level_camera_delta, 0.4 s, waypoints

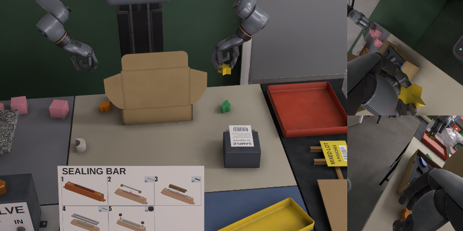R -369 1109 1732, 0 100 0, 100 0 1, 28, tips 17 24 124, 25 69 125, 6 69 125, -13 40 67. L 175 1111 1733, -3 98 -20, 99 0 -11, 25, tips 16 -27 123, 25 -68 125, 6 -68 124, -13 -42 57. Base. Camera 1256, -1 61 79, 100 2 0

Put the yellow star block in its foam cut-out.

R500501498500500500501t500500500i500501500m500500500r500500499 L362518422500459499485t502488497i499507498m500506498r500501501
